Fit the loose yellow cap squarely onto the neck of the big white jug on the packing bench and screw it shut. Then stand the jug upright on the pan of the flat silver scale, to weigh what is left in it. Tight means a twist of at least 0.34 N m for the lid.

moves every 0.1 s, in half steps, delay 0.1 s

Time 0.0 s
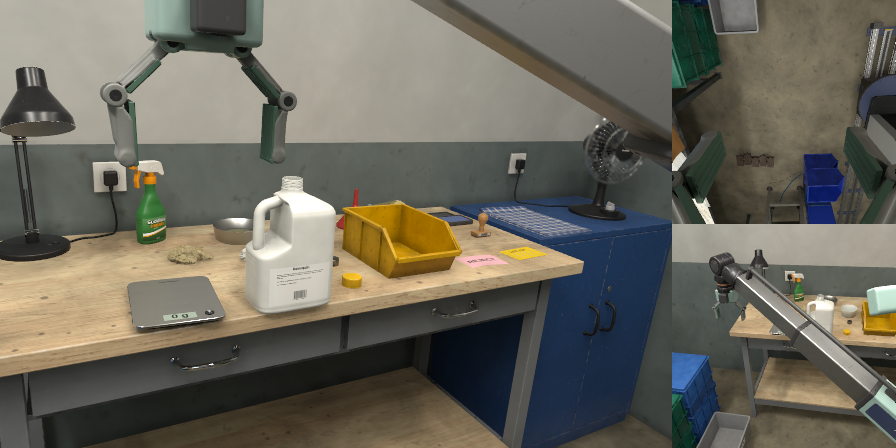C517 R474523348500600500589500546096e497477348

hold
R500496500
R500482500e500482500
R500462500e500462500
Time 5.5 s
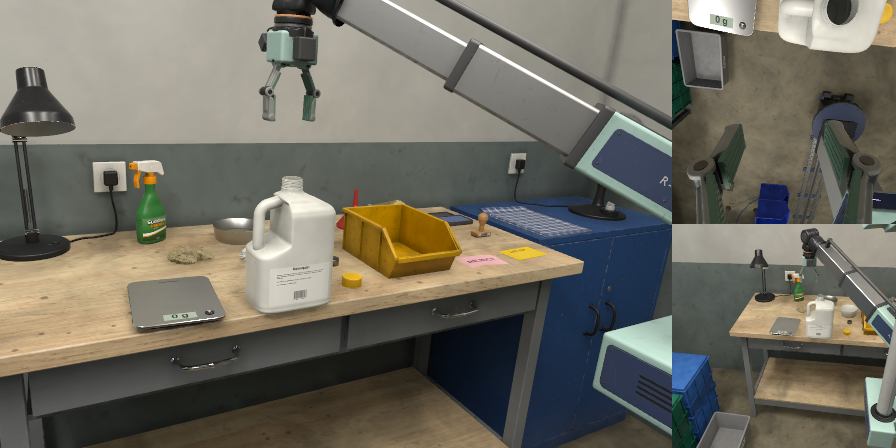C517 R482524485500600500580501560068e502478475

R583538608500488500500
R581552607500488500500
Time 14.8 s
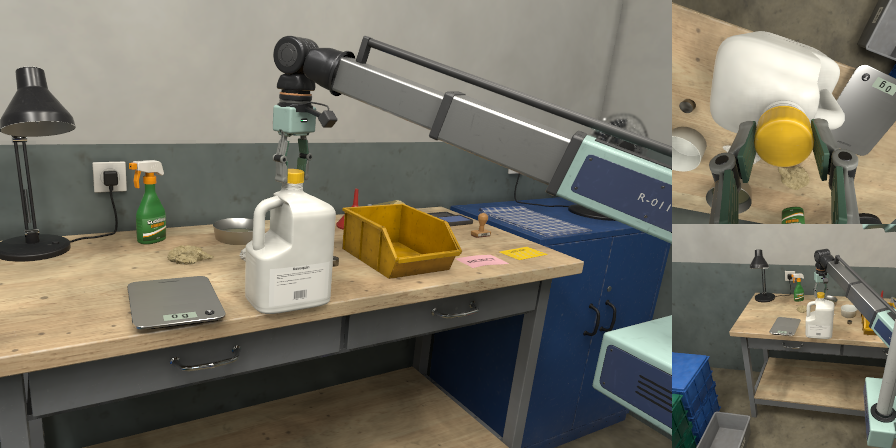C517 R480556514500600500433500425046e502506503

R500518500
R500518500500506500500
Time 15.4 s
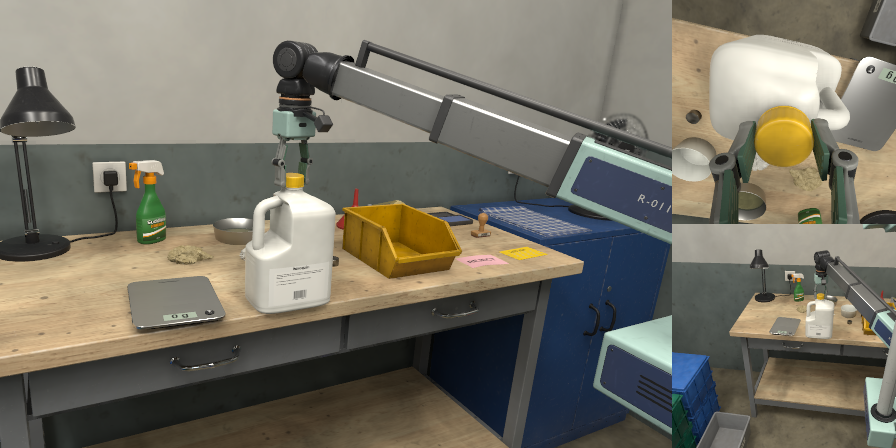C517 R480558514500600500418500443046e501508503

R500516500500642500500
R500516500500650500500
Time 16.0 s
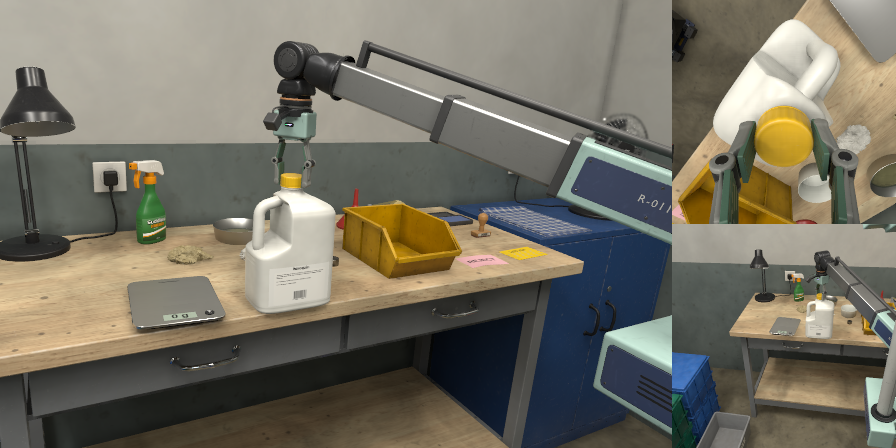C517 R480558514500600500416500554046e502508503

R502518499500654500500
R502518499499654498500
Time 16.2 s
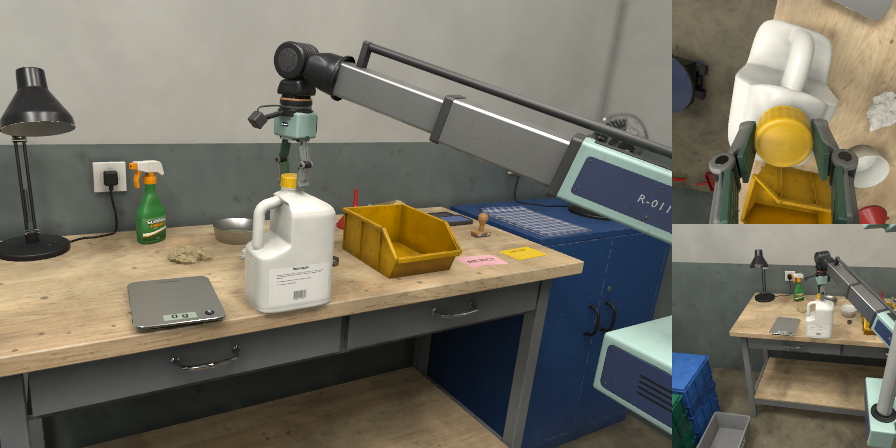C517 R480558514500600500436500577046e502508503

R500520500499654498500
R499520498500654500500
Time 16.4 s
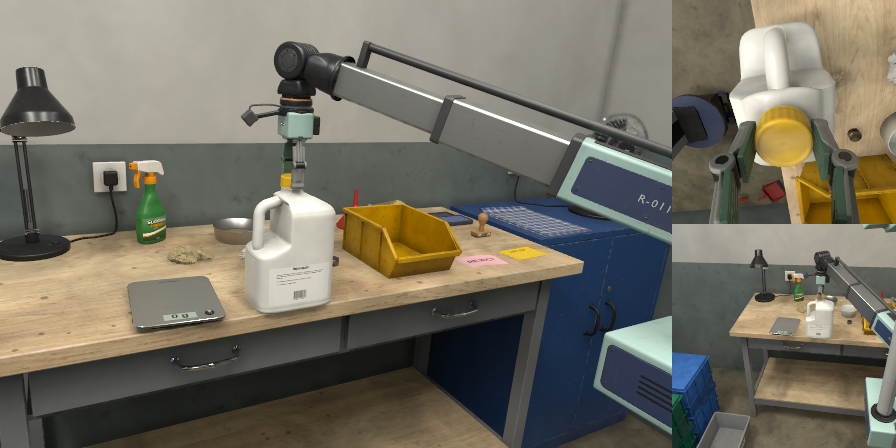C517 R480558514500600500471500596046e502508503

R499522498500654500500
R499522498500654500500
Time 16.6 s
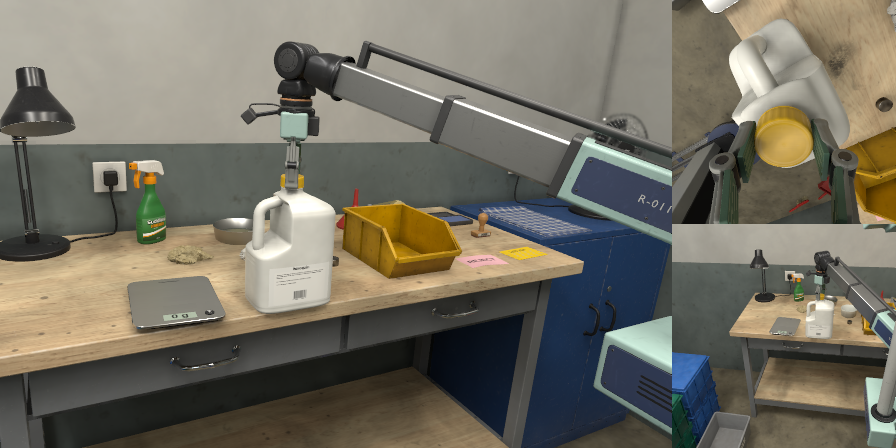C517 R480558514500600500512500599046e502508503

R499524498499654498500
R499524498499656498500
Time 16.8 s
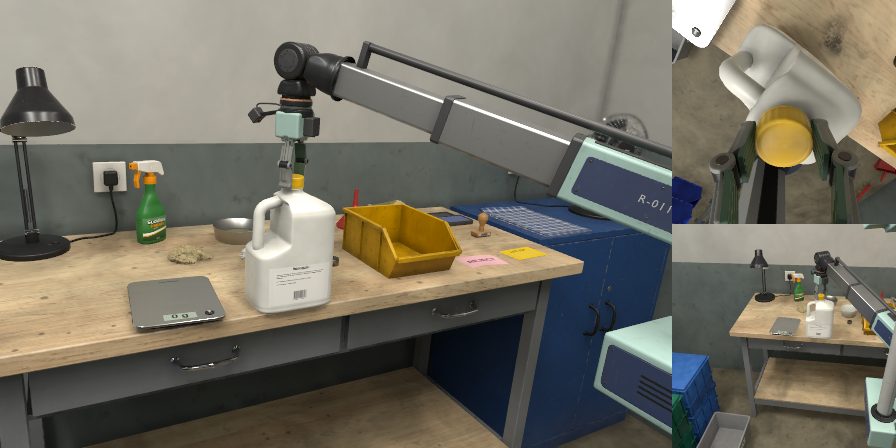C517 R480558514500600500559500581046e502508503

R499526498499656498500
R499526498500654500500
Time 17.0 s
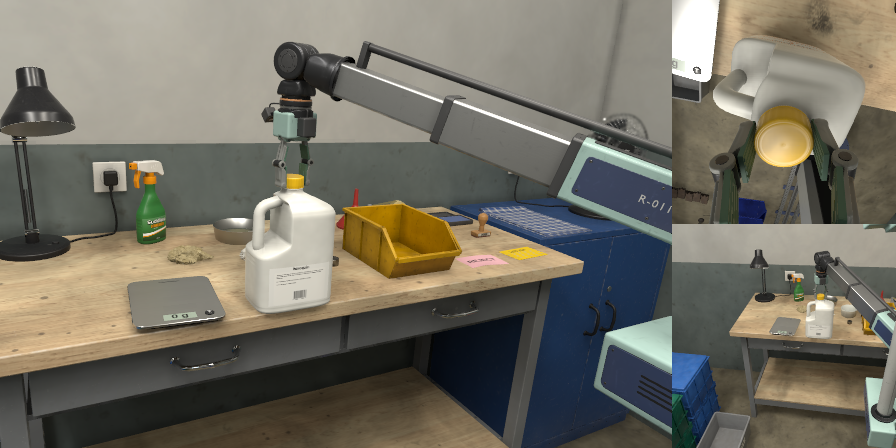C517 R480559514500600500586500550046e502508503

R500526500499650498500
R500526500499642498500
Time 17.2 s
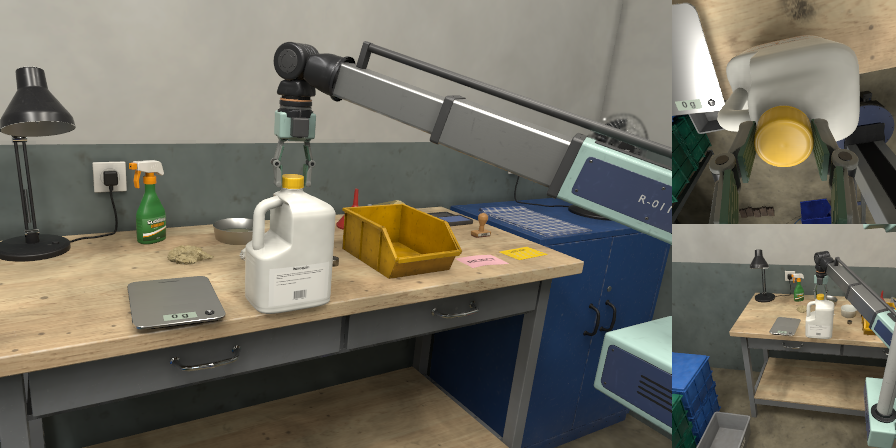C517 R480559514500600500598500522046e501508502

R500526500499630498500
R500526500499614498500
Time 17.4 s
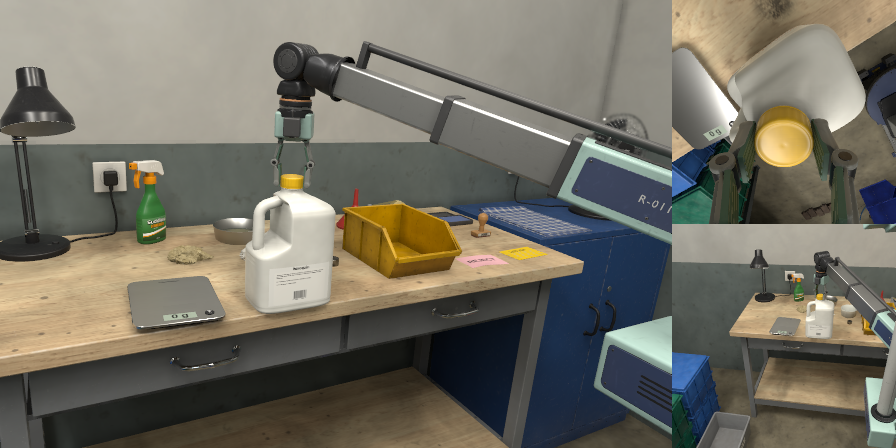C517 R480559514500600500597500476046e501508503

R500526500500596500500
R500526500500580500500
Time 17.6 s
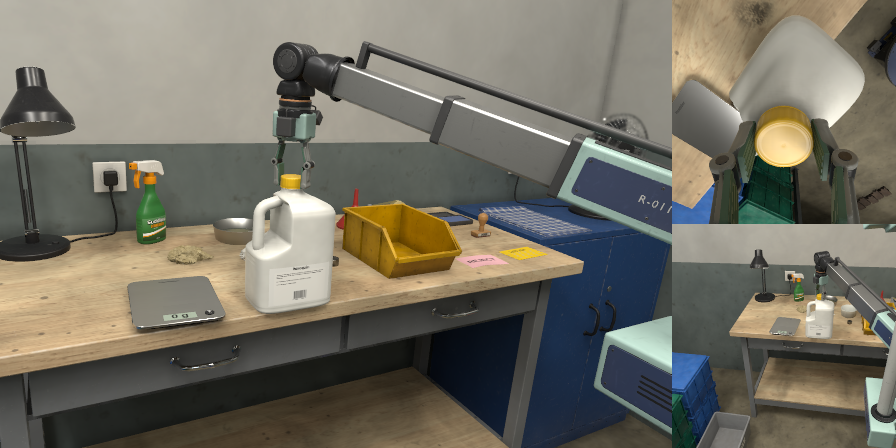C517 R480559514500600500590500456046e501508503

R500526500500556500500
hold
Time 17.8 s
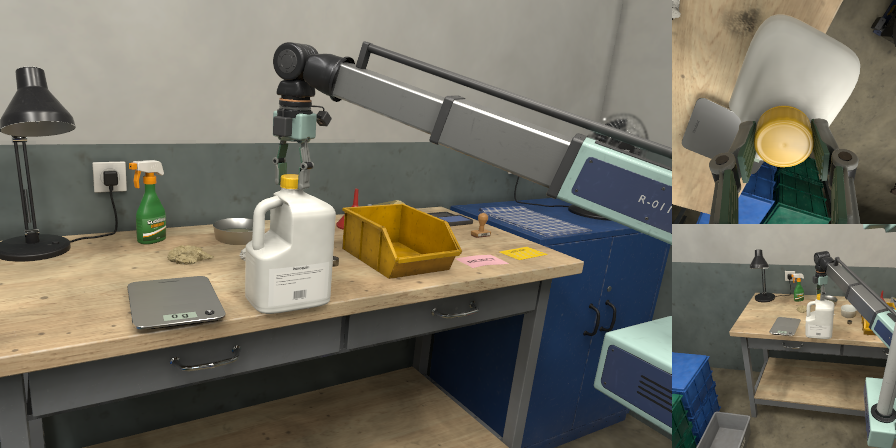C517 R480559514500600501577501437046e501509502

hold
hold
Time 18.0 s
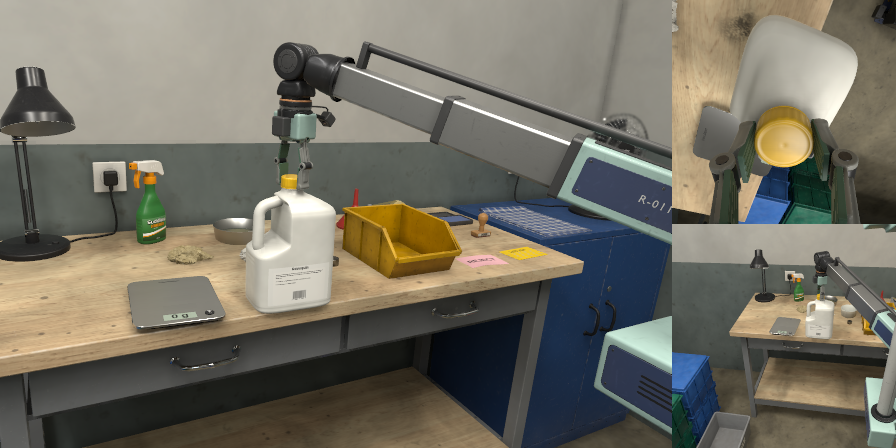C517 R480559514500600501574501433046e501509502

hold
hold
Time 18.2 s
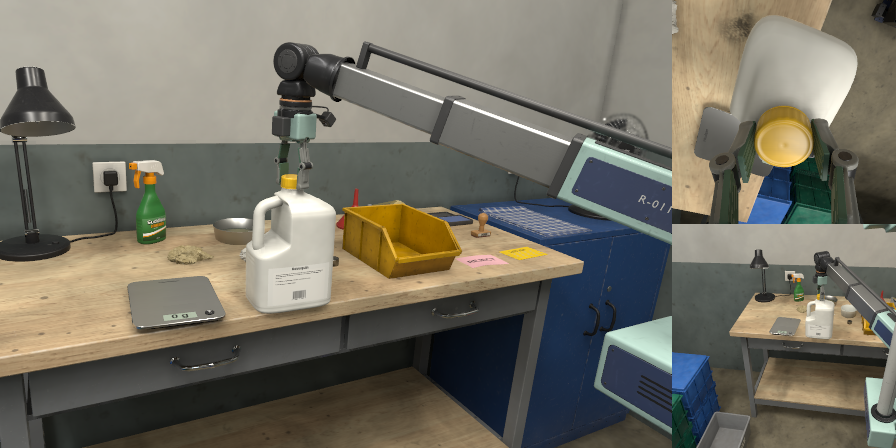C517 R480559514500600501574501433046e501509502

R500514500499504498500
R500502500499502498500
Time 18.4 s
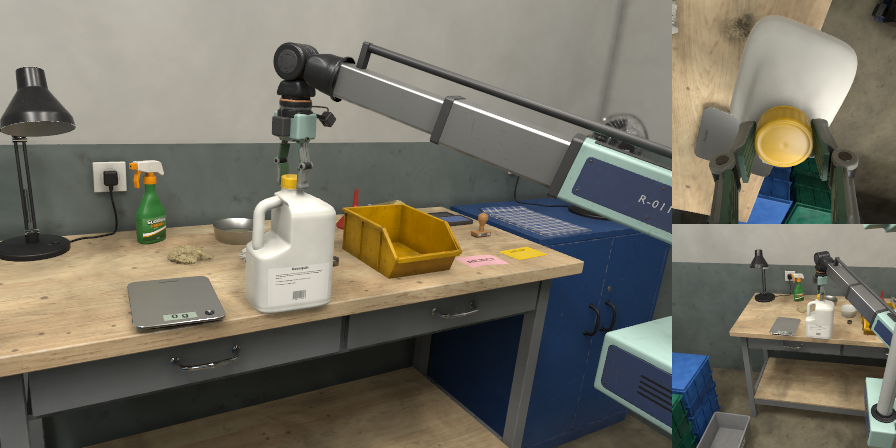C517 R480559514500600501574501433046e501508502

R500490500499500498500
R500476500
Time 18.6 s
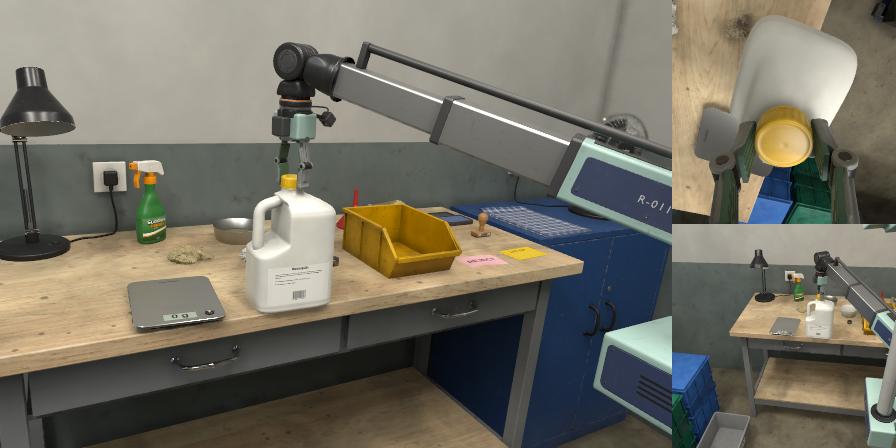C517 R480559514500600500574500433046e502508502

R497456500
R493436498
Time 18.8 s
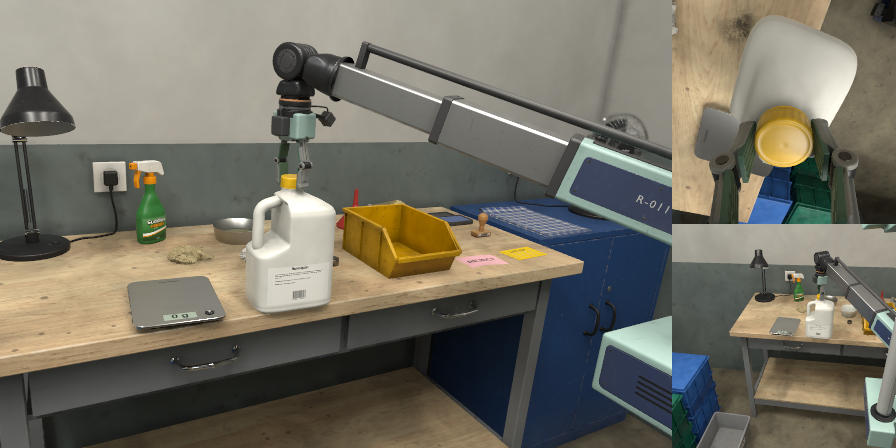C517 R480558514500600500574500433046e502508502

R468434493500502500500
R440438488501504502500
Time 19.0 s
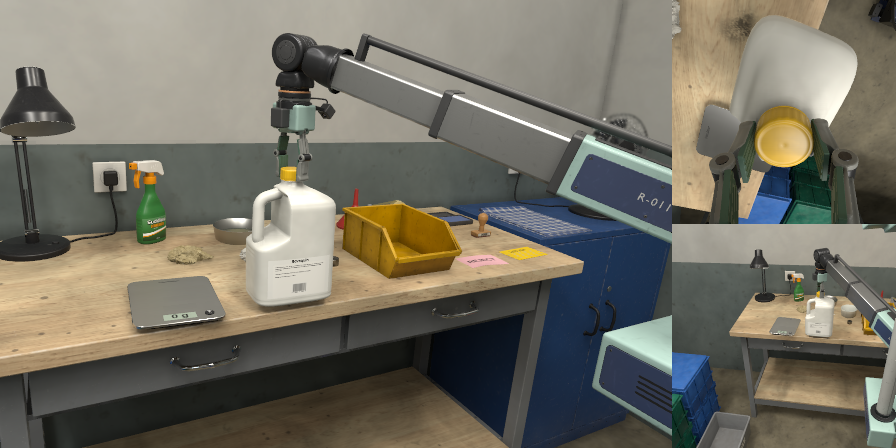C517 R480553514501600500574500433046e501505503

R411458483500506500500
R394472479500508503500
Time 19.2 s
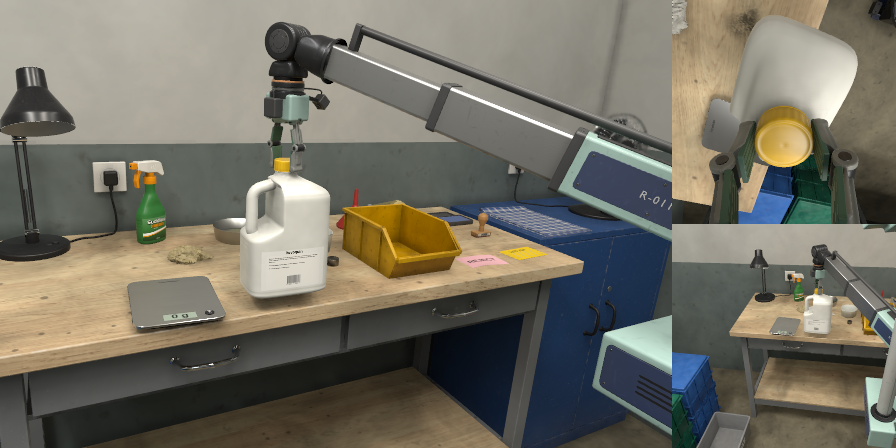C517 R475549513501600500573500432046e498500502

R387486477498510501500
R384492477500512500500
